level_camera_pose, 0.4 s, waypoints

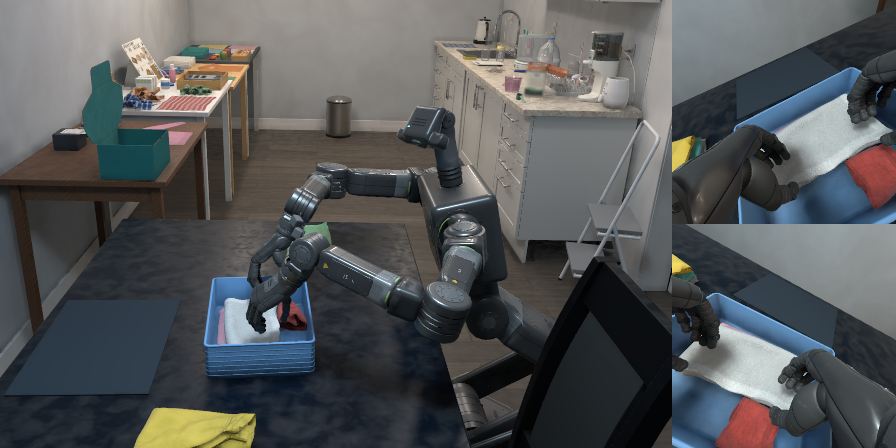R -143 772 1492, 15 96 -24, -99 13 -11, 34, tips 15 22 124, 21 71 125, 4 71 125, -12 72 122, -28 73 110. L -127 773 1343, 10 96 27, 99 -13 10, 33, tips 15 -23 125, 21 -71 126, 4 -71 125, -13 -71 121, -28 -73 109. Base. Camera 1632, 1 37 93, 100 -2 0
R464693623515596476401513489034t500500500i500500500m500500500r500500500l500500500 L468693586510596527599487510033t500500500i500500500m500500500r500500500l500500500 B500500500

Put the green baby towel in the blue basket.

R462681623487595472402484489044t500493500i500507500m500507500r500507500l500507500 L466681586481595524598517510044t500507500i500492500m500492500r500492500l500492500
